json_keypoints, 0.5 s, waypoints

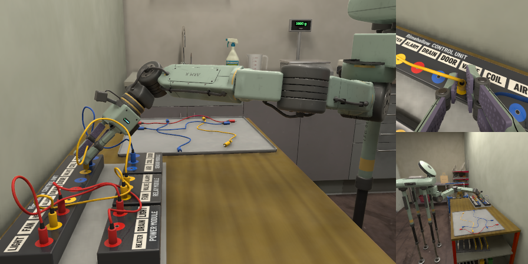R 957 95 84, 67 30 -68, 41 -91 0, 13. Base. Camera 768 894 357, -9 -96 -27, -100 9 0
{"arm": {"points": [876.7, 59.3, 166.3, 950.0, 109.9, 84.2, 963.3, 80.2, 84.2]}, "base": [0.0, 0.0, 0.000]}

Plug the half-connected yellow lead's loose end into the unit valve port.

{"arm": {"points": [877.9, 59.6, 166.5, 950.2, 109.4, 83.2, 963.1, 80.7, 83.2]}, "base": [-0.1, -0.2, 0.000]}
